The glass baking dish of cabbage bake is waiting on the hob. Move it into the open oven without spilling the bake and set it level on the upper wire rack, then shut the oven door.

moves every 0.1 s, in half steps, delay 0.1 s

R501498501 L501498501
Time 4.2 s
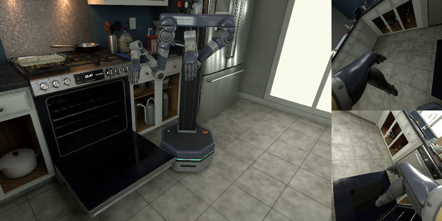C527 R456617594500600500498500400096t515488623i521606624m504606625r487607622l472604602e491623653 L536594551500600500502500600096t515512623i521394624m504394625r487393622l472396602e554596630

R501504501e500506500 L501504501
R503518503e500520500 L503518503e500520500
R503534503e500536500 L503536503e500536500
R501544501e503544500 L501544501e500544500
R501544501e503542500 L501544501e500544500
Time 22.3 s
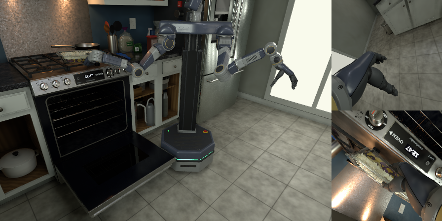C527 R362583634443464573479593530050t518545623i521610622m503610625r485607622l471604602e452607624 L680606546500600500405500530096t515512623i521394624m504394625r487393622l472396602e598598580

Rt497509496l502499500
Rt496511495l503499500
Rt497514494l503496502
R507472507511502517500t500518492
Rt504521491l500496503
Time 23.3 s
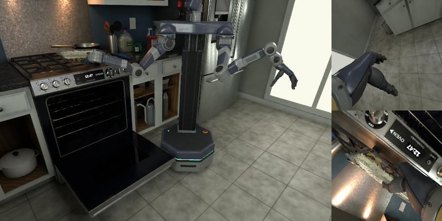C527 R362583634443461573477592531050t519545622i522611622m503610624r485607621l471604602e452608624 L680606546500600500405500530096t515512623i521394624m504394625r487393622l472396602e598598580

R545466478512492508500t499524489l501496502
R555464471514490506500t500525488l502495502
R565464462512492508500t501525488l502495503
R573466455511494509500
R577466451
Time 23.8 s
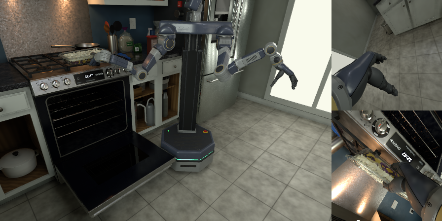C527 R374580623434463565481592533049t518547622i521611621m503611624r485608621l472604602e457613623 L680606546500600500405500530096t515512623i521394624m504394625r487393622l472396602e598598580

R577468451
R576468450
R576470450t499510495l500499500e536504456
R576470450t498512494l500498501e554506443
R576472450t497515493l501496502e558504445
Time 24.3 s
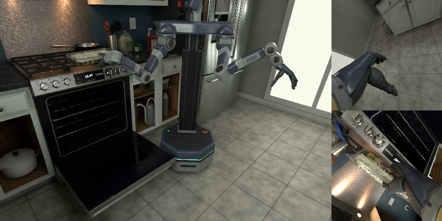C527 R394578608433463565481592533050t518546622i521611621m503611624r485608621l472603602e465615614 L680606546500600500405500530096t515512623i521394624m504394625r487393622l472396602e598598580

R570472455t499520491e552500453
R561472463t501522490e546496461
R548474473e535496471
R536474480e528496477
R522478494e515498489
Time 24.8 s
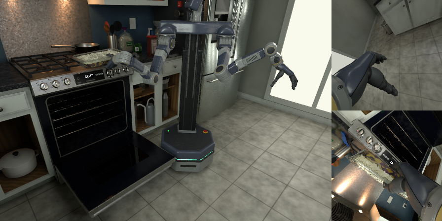C527 R409576595433463565481592533049t516547621i521611622m503611624r485608621l472604602e479614601 L680606545500600500405500530096t515512623i521394624m504394625r487393622l472396602e598598580

R508478503e503502500
Re496502504
R502478509
R504478507509500516500
hold
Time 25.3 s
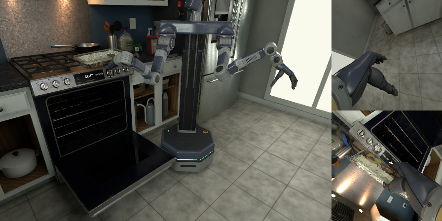C527 R411576594434463565481592533049t516547621i521611622m503611624r485608621l472604602e482614599 L680606546500600500405500530096t515512623i521394624m504394625r487393622l472396602e598598580

R504480507
R504486507e490502501 L506506503e497506500
R504492507506500516500e490510501 L504514504e497512500
R502500509e492516500 L504520504e497520500
R502504509e492522500 L506524503e500526500
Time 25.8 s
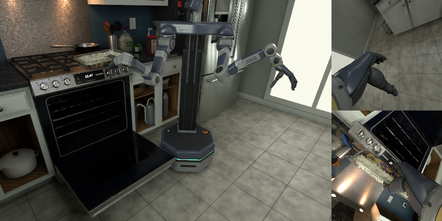C527 R411578594434462565480592534049t516547621i521611622m503611624r485608621l472604602e482615600 L680608546500600500405500530096t515512623i521394624m504394625r487393622l472396602e598599580

R504510507e492528500 L506530503e500532500
R504516507e494534500 L506538503e497536500
R504524507e496538501 L504544502e499540501
R504530507e496540504 L504550502e498544504
R504524507e494538503 L506544503e499542501
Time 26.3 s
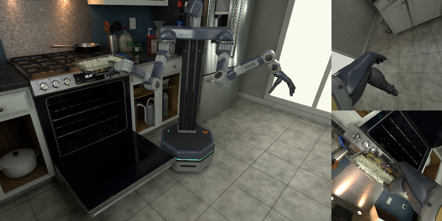C527 R411588594434462565480592534049t516547621i521611622m503611624r485608621l472604602e482624600 L680618546500600500405500530096t515512623i521394624m504394625r487393622l472396602e598608581

R504518507e492536500 L506538503e499538499
R504516507e492536500 L506536503e499538499
R504518507e492536500 L504538502e499538499
R504518507e492536500 L504540502e500540500
R504516507e492536500 L504538504e499538499
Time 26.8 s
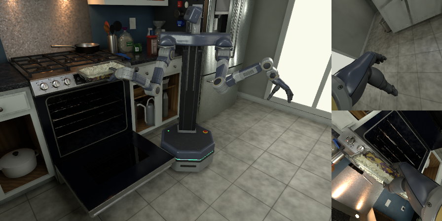C527 R411599594434462565480592534049t516547621i521611621m503611624r485608621l472604602e482635600 L680629545500600500405500530096t515512623i521394624m504394625r487393622l472396602e598619581

R504518507e493536498 L504538504e499538499
R504522507e494538500 L504540502e499540501
R504520507e493536501 L504542502e499540501
R504514507e492534500 L506536503e499536499
R504514507e492534500 L506534503e499536499
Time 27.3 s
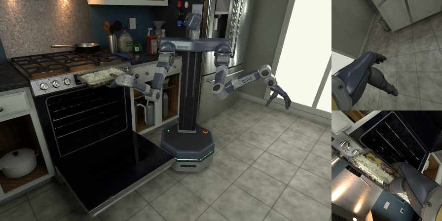C527 R411610594434462565480592534049t516547621i521611622m503611624r485608621l472604602e482646600 L680640545500600500405500530096t515512623i521394624m504394625r487393622l472396602e597630581

R504516507e492534500 L506536503e500538500
R504518507e493536501 L503540503e499538501
R502518509e493536501 L503540503e497538500
R502516509e493534498 L504536502e499536499
R503516506e493534498 L506536503e500536500
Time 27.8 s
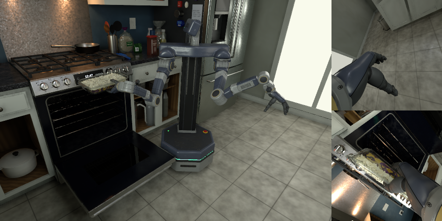C527 R411620594434462565480592534049t516547621i521611621m503611624r485608621l472604602e482656600 L680650546500600500405500530096t515512623i521394624m504394625r487393622l472396602e597640581

R503518506e493534501 L506538503e500538500
R504516507e492534500 L504536504e500536500
R504516507e492534500 L503536503e499536499
R504518507e492536500 L504538502e497538500
R503520506e493536501 L504540502e500540500
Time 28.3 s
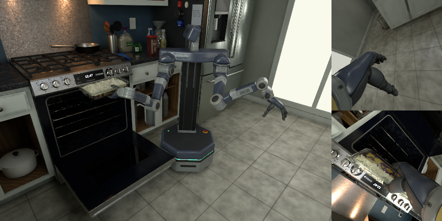C527 R411630594434462565480592534049t516547621i521611621m503611624r485608621l472604602e482666600 L680659546500600500405500530096t515512623i521394624m504394625r487393622l472396602e597649581

R501516507e493534498 L504536502e500536500
R501514507e493534498 L503536503e499536499
R504516507e492536500 L503538503e499538499
R504518507e492536500 L504540502e499538499
R504518507e493536501 L504538502e500538500
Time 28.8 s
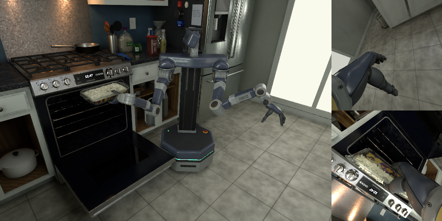C527 R411640594434462565480592534049t516547621i521611621m503611624r485608621l472604602e482676600 L680670546500600500405500530096t515512623i521394624m504394625r487393622l472396602e597660581

R503516506e493534501 L503536503e500538500
R503516506e492534500 L503536503e500536500
R501516507e493534498 L504536502e499536499
R501518507e494536500 L504540502e499538499
R503518506e493538501 L503540503e500540500
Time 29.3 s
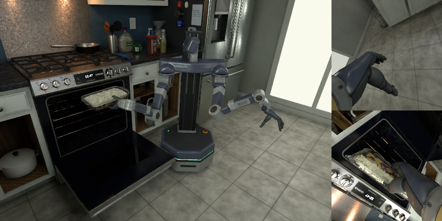C527 R411650594434462565480592534049t516547621i521611621m503611624r485608621l472604602e482686600 L680680546500600500405500530096t515512623i521394624m504394625r487393622l472396602e597670581

R504520507e493538501 L503540503e500540500
R504518507e493536501 L504538502e500538500
R503516506e493534501 L504538502e499536499
R503514506e492534500 L504536502e499536499
R501518507e493536501 L503538503e499538499
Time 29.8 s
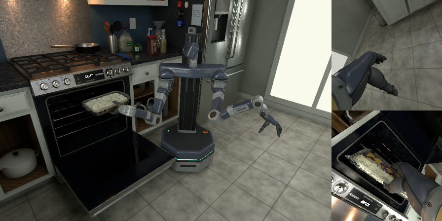C527 R411660594434462565480592534049t516547621i521611621m503611624r485608621l472604602e482696600 L680690546500600500405500530096t515512623i521394624m504394625r487393622l472396602e597680581

R501518507e493536501 L503538503e500538500
R501516507e493534501 L503536503e500538500
R503514506e493534501 L504536502e500536500
R503514506e492534500 L504536502e499534499
R503512506e493534498 L501532501e500534497
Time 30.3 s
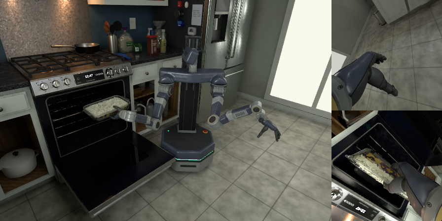C527 R411670594434462565480592534049t516547621i521611621m503611624r485608621l472604602e482706600 L680700546500600500405500530096t515512623i521394624m504394625r487393622l472396602e598690581

R501506507e490532495 L501526501e500530494
R501498507e490522498 L503518503e502522496
R501490507e494514503 L503512503e500512497
R503484506e497506503
Re496504504
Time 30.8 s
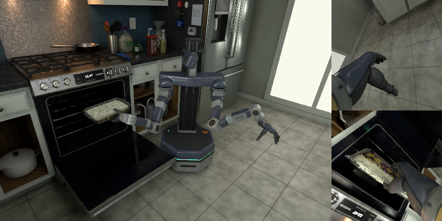C527 R411675594434462565480592534049t516547621i521611621m503611624r485608621l472604602e482713599 L680705546500600500405500530096t515512623i521394624m504394625r487393622l472396602e598697580

hold
hold
hold
R491482517
R480482529508500517500e504506504
R471482540506500519500e503508506
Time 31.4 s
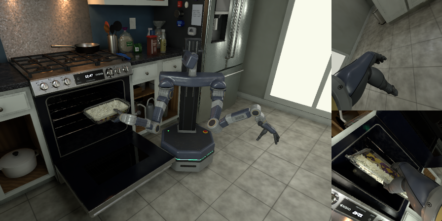C527 R410676595434462564479592534049t516547621i521611622m503611624r485608621l472604602e482714600 L680705546500600500405500530096t515512623i521394624m504394625r487393622l472396602e598697580

R467482544505500520500e491508514 L504502502
R458482552505500520500e479510522
R453484559503500519500e476510524
R447484564505500520500e475510526
R444484567505498520500e475508529
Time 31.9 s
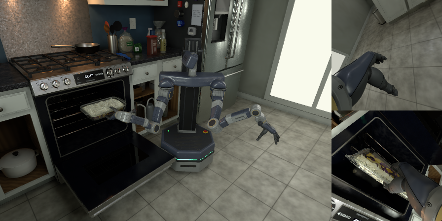C527 R400676606436461566476592531049t516547621i521611621m503611624r485608621l472604602e480716603 L680705546500600500405500530096t515512623i521394624m504394625r487393622l472396602e598697580

R443484568e472506528
R442484567505498517500e472504526
R442486567e471502524
R443486568506500513500e471498524
R446486565e469496523
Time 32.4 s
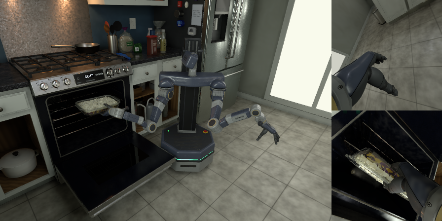C527 R384678623437460567472592529049t516547621i521611621m503611624r485608621l472603603e474717609 L680705546500600500405500530096t515512623i521394624m504394625r487393622l472396602e598697580

R449488560e472498523
R457490550506498513500e475498520
R465490542504498510500e479496516
R480490526502498509500e485496511
R492492512501498510500e490498507
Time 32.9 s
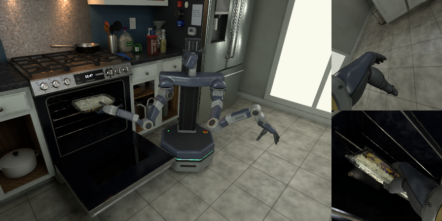C527 R370682637437463568475593528049t516547621i522611622m503611624r485609621l472604602e468715612 L680705546500600500405500530096t515512623i521394624m504394625r487393622l472396602e598697580

R498492504501498510500t503521490l500497502e496502504
R501490504501498510500t503521490l499495503e496502504
R501490504l499495503e496502504
R501490504501500513500l499495503e497502506
Rl499495503e497502503
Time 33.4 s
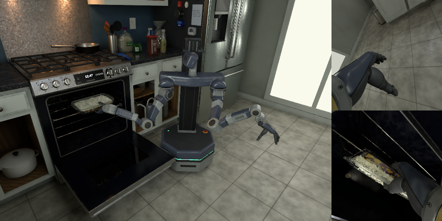C527 R369683639435466568477594526048t515546621i522609622m503609625r486607621l472606601e467715613 L680705546500600500405500530096t515512623i521394624m504394625r487393622l472396602e598697580

Rt502522490
Rt498503499i501501500m500507499r499505498l497502499
Rt499483502i502505497m500514496r498514494l496503498
Rt503475503i503505497m501514495r497514494l494503498
Rt508471503i504505497m500514494r497513493l492502498
R503504503493500493500t501472500i503505496m500509496r499510495l492502498 L501500501
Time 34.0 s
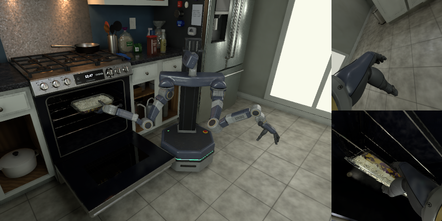C527 R369682639437462567474593527076t515528624i524614619m504623621r483621616l468613596e467715613 L680705546500600500405500530096t515512623i521394624m504394625r487393622l472396602e598697580

Rt497478498i502505496m500505499r500505497l493502497
R501504501494500497500t495488498i499508495m500502500r501501500l498503497
R501504501i499510494m500502500l503505496
Ri499507496m500501500l507505495
Rt500500501i499502499r501500500l504505496
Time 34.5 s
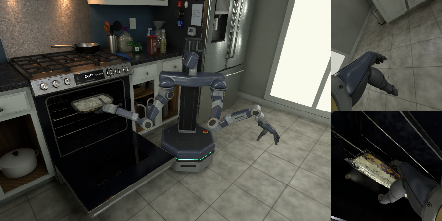C527 R369683639435466568477594524096t514503623i526626612m504631618r483627613l464616594e467714613 L680706546499600500405500530096t515512623i521394624m504394625r487393622l472396602e597697580

Ri498497503l500502498
Rt501501501m500501500r501501500l498500500
Rt501500501r501501500l499498502
Rt503499501i500500501
Rt503497500i500501500
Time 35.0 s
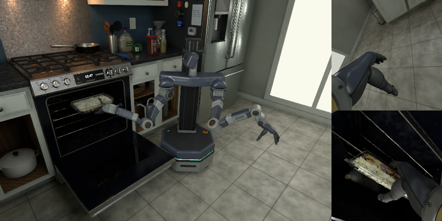C527 R370683639435467569477594524096t515503624i524625614m504632618r485628613l466617593e467715613 L681706546499600500405500530096t515512623i521394624m504394625r487393622l472396602e597697580

R500498500t502496500i500502499
Rt501494499
Rt500493499i500503498
Rt499494499
Rt498495500
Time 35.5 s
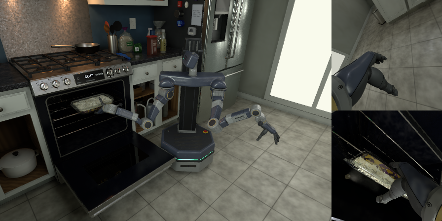C527 R369683639435467569477594524096t517495624i524626614m504632618r485628613l466616593e467714612 L680706546499600500405500530096t515512623i521394624m504394625r487393622l472396602e597697580

hold
R507498493t497500500
R520498474501500501500t498502500
R533500456
R541500444503500503500t500501500
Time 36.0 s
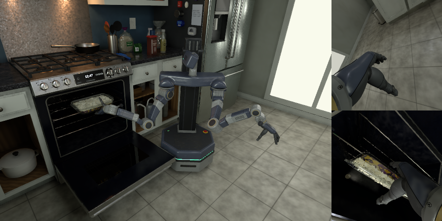C527 R372683635435466568476594525096t514493624i524627613m504632618r485628613l466616593e468715612 L680706546499600500405500530096t515512623i521394624m504394625r487393622l472396602e597697580

R544490441503500503500
R541474447
R531452463501500501500
R518434481
R503438500t500499500
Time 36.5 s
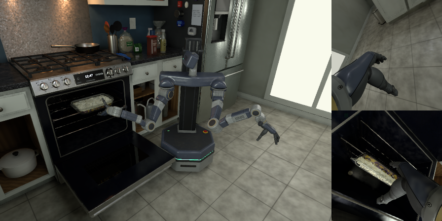C527 R382676621436463567475593527096t514494624i524627613m504632618r485628613l466616593e472714607 L680706546499600500405500530096t515512623i521394624m504394625r487393622l472396602e597697580

R487458515
R478480526
R475494529
R472498531
R464498541t500501500m500499501
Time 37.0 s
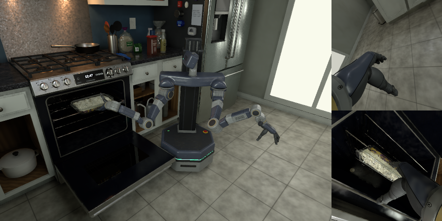C527 R378669626436464567475593526096t514493624i524627613m504633618r485628613l466616593e467710605 L681706546499600500405500530096t515512623i521394624m504394625r487393622l472396602e597697580

R458500549m500498501
R454500553m501496502
R452498554m501496502
R452498554m500496502
R452498554t500499500m500495502
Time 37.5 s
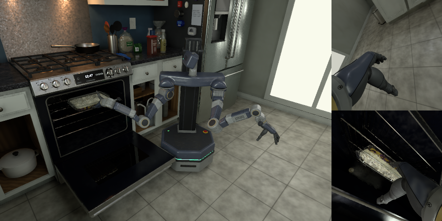C527 R366669638436464568475593526096t514494624i524627613m505632618r485628613l466616593e461707609 L680706546499600500405500530096t515512623i521394624m504394625r487393622l472396602e597697580

R452498554m499495502
R455496552m499496502
R460496548m498497503
R467496538
R476498530t500501500m499497503
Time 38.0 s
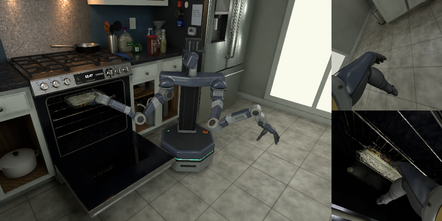C527 R354669651436464568475593526096t514493624i524627613m503632618r485628613l466616593e454703615 L680705546499600500405500530096t515512623i521394624m504394625r487393622l472396602e598697580

R488498516m501497502
R503496500m502498501
R510496491m503499500
Rm502501499
Rt500499500m500502498
